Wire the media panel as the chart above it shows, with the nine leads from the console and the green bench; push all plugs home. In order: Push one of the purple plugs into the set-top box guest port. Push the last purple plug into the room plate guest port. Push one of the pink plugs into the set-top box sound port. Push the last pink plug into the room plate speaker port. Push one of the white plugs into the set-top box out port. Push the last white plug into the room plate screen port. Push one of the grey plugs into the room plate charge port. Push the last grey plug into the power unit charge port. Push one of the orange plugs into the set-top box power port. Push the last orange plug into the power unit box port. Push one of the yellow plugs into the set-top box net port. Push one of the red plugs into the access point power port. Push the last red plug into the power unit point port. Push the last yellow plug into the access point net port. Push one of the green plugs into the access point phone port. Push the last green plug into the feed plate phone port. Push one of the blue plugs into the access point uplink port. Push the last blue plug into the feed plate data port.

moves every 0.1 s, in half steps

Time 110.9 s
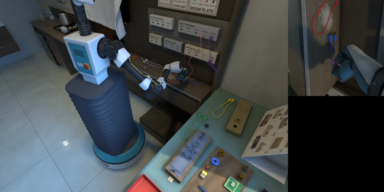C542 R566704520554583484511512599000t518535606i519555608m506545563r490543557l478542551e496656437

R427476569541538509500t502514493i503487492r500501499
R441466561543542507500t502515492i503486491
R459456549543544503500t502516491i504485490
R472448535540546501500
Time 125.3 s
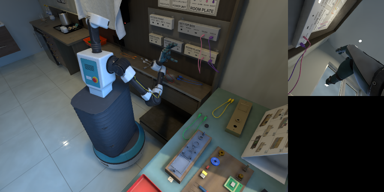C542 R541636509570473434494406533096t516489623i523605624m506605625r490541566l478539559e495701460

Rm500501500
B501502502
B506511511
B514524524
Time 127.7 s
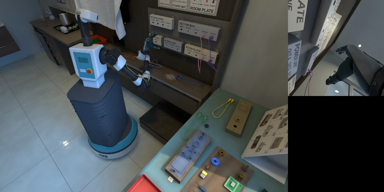C542 R512636565582473450487406531096t516488623i523606624m506606625r490541566l478539559e477701507

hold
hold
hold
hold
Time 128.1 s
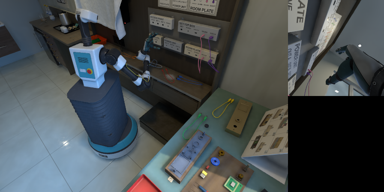C542 R512636565582473450487406531096t516488623i523606624m506606625r490541566l478539559e477701507

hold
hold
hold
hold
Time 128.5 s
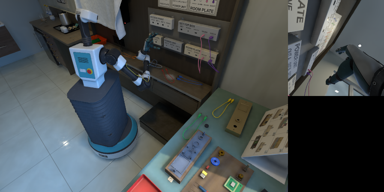C542 R512636565582473450487406531096t516488623i523606624m506606625r490541566l478539559e477701507

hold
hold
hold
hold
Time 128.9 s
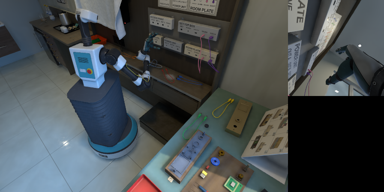C542 R512636565582473450487406531096t516488623i523606624m506606625r490541566l478539559e477701507

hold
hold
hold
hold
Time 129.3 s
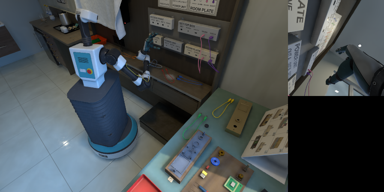C542 R512636565582473450487406531096t516488623i523606624m506606625r490541566l478539559e477701507

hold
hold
R509508493513494505500t499510502i500495501m500494500
R522520485527486511500t499517502i500488501m500488500
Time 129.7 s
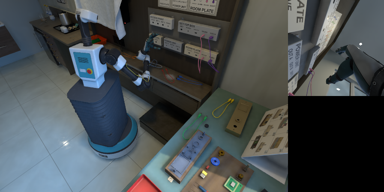C542 R514637564584477451489404525094t515493624i523602625m506603625r490541566l478539559e477701507

R532532480540480518500t500516501i500487501m500488500
R536540478547476523500t500511500i500489500m500488500
R536544478551476526500t500510500i500490500m500488500
R532546482550478529500t500514500i500490500m500488500
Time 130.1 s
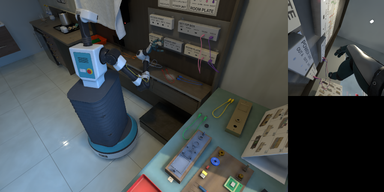C542 R521646560592502461501400496065t515508625i523588626m506589625r490541566l478539559e476702508

R527548489550480533500t500514500i501490500m500488500
R524552495548482537500i501489500m500488500
R517554504545482541500t500503500i500488500m500488500
R512556513541480544500t500502500i500494500m500495500
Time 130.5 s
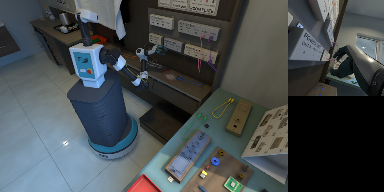C542 R527658560591536480528410465037t515521625i524574626m506573626r490541566l478539559e473704510

R503554524537478544500t500503500i500495500m500496500
R496554533533476547500t501509498i500495499m500496499r500500499
R487552544528472547500t500502500i500498500m500498500r500499500
R480550553524468548500
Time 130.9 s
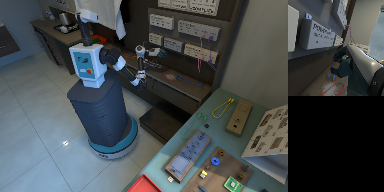C542 R526672568575565507561435454026t515527624i524568625m506568625r490540565l478539559e469706514

R469544560519464546500r500500501
R461538565515460543500t500499500
R452532570512454539500
R446526573510450537500
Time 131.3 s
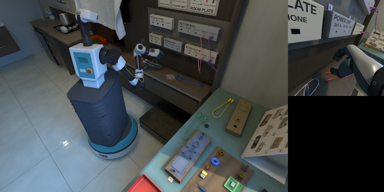C542 R517682585542584536590466473029t515524624i524569626m506569625r490540566l478539559e465708519

R438520574506448534500
R434516574505444528500
R428510573504442522500
R427508569502440518500
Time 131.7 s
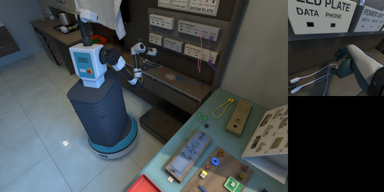C542 R502686600509587548598485510029t515524624i524569626m506569625r490540566l478539559e463709522

R425506569502438514500
R429508564501438512500
R432514560501438508500
R442522555500438504500
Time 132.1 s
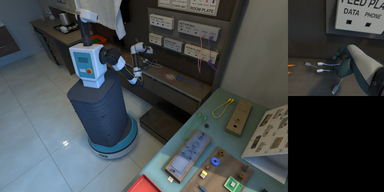C542 R487689613481587546585492551029t515524624i524569626m506569625r490540566l478539559e463709524

R460538551500440498500
R479554545498442496500
R500564534495452494500
R515560522495466494500
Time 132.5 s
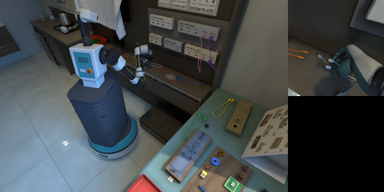C542 R483701622468589534560492579029t515524624i524569626m506569625r490540566l478539559e467707521

R515538510498482496500
hold
R502500498500500498500
R498498498
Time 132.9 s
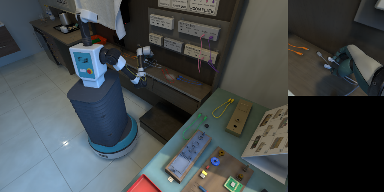C542 R484704622467589531556492582029t515524624i524569626m506569625r490540566l478539559e470705520

hold
hold
R496508502500498500500
R493520507500498502500
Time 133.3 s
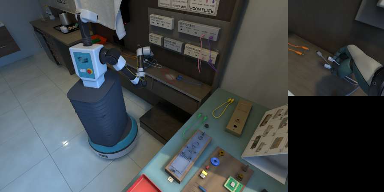C542 R484705623467589531556492583029t515524624i524569626m506569625r490540566l478539559e469706520

R489532509502496504500
R489536509502496504500
R489536509502496504500
R489530509502498504500
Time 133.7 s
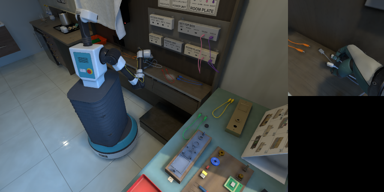C542 R482714625463588531554493584029t515524624i524569626m506569625r490540566l478539559e465708520

R489522507
R493512505
R494504501500498500500
hold
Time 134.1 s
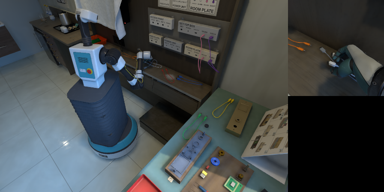C542 R481717626462587531553493585029t515524624i524569626m506569625r490540566l478539559e462709520

hold
hold
R498496500t500505500i500493500m500495500
hold
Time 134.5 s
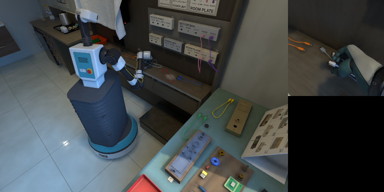C542 R481717626462587531553493585024t515527624i524565626m506566626r490540566l478539559e462709520

Rt500505500i500493500m500494500
Rt500505500i500493500m500494500
Ri500493500m500495500
Rt500504500i500493500m500494500
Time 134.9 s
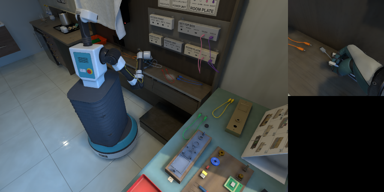C542 R481717626462587531553493585011t515532624i524557626m506559626r490540566l478539559e462709520

Rt500505500i500493499m500494500
Rt500503500m500494500
Rt500500499i499498499m500494499
Rt500504499i499497499m500498499
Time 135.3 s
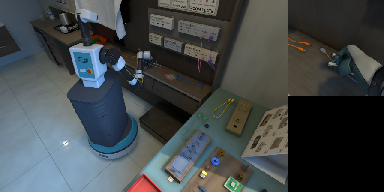C542 R481716626462587531553493585007t515532625i524554626m506554626r490540566l478539559e462709520

R498498498t501513497i498493498m500495497r500500498l501500499
Rt502522493i497489496m500491495r500500497l501500497
Rt502526490i496487494m499489493r500500497
Ri496486494m499488494r500500497l501500497
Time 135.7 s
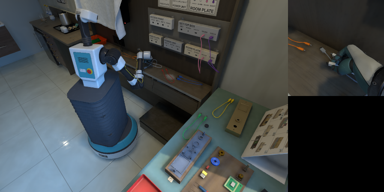C542 R481717626462587531553493585004t515535625i524553626m506554625r490540563l479539556e462709520

R498492500r500500497
R498484498r500500497l500500498
R500470498r500500497l500500498
R502458496
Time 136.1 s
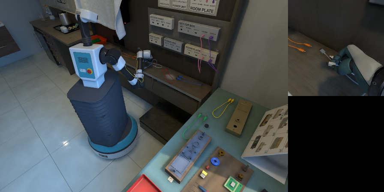C542 R481713626462587531553493585004t515535624i524553626m507554626r490540560l479539554e464709521

R504450496r500501497l500501498
R504452496
R502464496
R500480498r499501499l500501499
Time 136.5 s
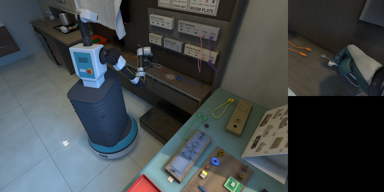C542 R482705625462587531553493585004t515535624i524553626m507554626r490541557l479540552e468706522

R498492498
hold
Rr500501499l500501499
hold
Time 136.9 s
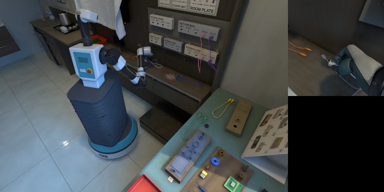C542 R482705625462587531553493585004t515535624i524553626m507554626r490542556l478542551e469706522

hold
R485470508502492498500
R472440517506484495500
R461410531509476495500
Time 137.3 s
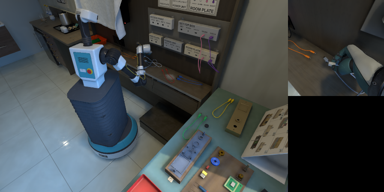C542 R479698628462587530546490588004t515535624i524553626m507554626r490542556l478542551e469705526

R460398535511474493500
R464384534515478490500
R469376530519486490500
R474372523523498493500
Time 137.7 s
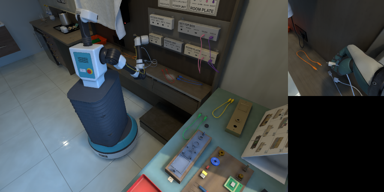C542 R473678634462586534534479592004t515535624i524553626m507554626r490542556l478542551e468700542

R480370516526508495500
R487370510526516499500
R493366505526520501500
R498366498526520501500
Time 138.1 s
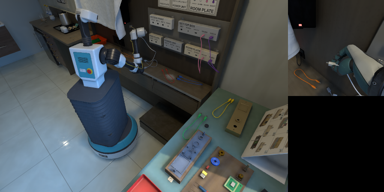C542 R471648637468578554543461581004t515535624i524553626m507554626r490542556l478542551e464694556

R501366494528520501500
R505368487528518499500
R506368483528516499500
R508368479526514497500
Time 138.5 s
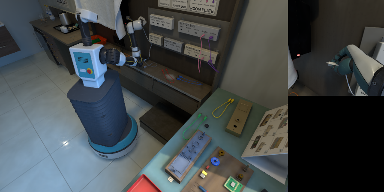C542 R473621636476565572552446566004t515535624i524553626m507554626r490542556l478542551e463683569

R507374475526512495500
R501390470522508496500
R492410465518506496500
R475434457
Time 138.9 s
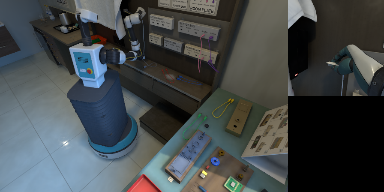C542 R473600630483555581554436555004t515535624i524553626m507554626r490542556l478542551e464670577

R461454456506500499500
R468472469502500500500
R485488488
hold
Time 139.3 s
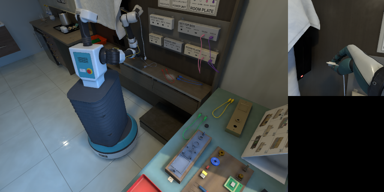C542 R468595625483554582554436554004t515535624i524553626m507554626r490542556l478542551e460664582

hold
hold
hold
hold
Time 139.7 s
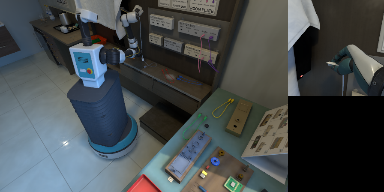C542 R469596625483555582554436554004t515535624i524553626m507554626r490542556l478542551e460664582

hold
hold
hold
hold
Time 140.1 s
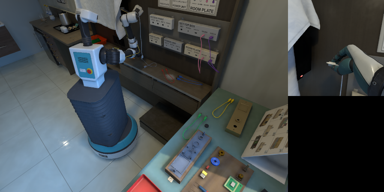C542 R469596625483555582554436554004t515535624i524553626m507554626r490542556l478542551e460664582

hold
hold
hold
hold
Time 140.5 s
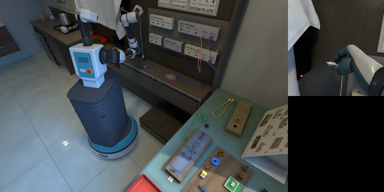C542 R469596625483555582554436554004t515535624i524553626m507554626r490542556l478542551e460664582

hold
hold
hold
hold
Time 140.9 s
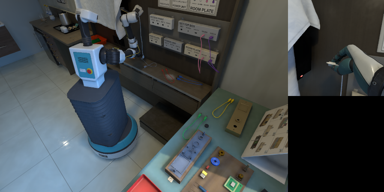C542 R469596625483555582554436554004t515535624i524553626m507554626r490542556l478542551e460664582

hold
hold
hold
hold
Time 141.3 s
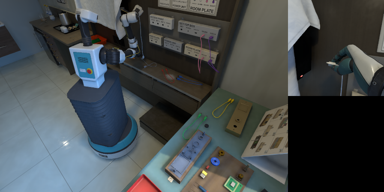C542 R469596625483555582554436554004t515535624i524553626m507554626r490542556l478542551e460664582

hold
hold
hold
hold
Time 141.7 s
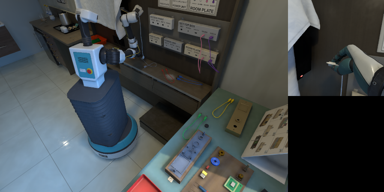C542 R469596625483555582554436554004t515535624i524553626m507554626r490542556l478542551e460664582

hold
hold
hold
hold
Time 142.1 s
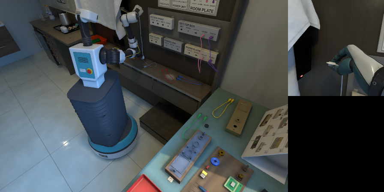C542 R469596625483555582554436554004t515535624i524553626m507554626r490542556l478542551e460664582

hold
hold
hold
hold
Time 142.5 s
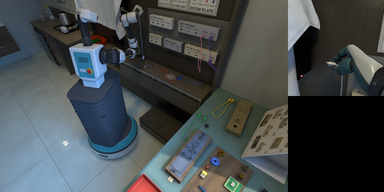C542 R469596625483555582554436554004t515535624i524553626m507554626r490542556l478542551e460664582

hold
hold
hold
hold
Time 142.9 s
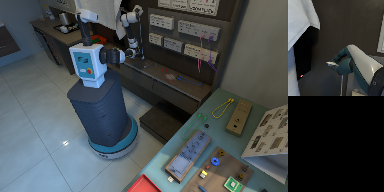C542 R469596625483555582554436554004t515535624i524553626m507554626r490542556l478542551e460664582

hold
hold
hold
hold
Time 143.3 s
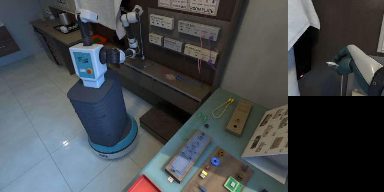C542 R469596625483555582554436554004t515535624i524553626m507554626r490542556l478542551e460664582

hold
B499498496
B494492483
B487485465
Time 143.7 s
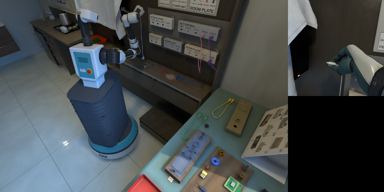C542 R473596621486555582556436553004t515535624i524553626m507554626r490542556l478542551e462664578

B481479451
B478476445
B480477448
B485483460
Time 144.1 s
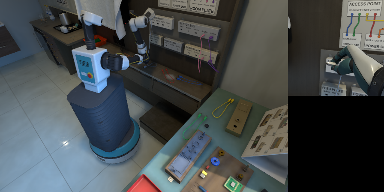C542 R497595590499554584564436543004t515535624i524553626m507554626r490542556l478542551e479664553

B492491478
hold
hold
hold
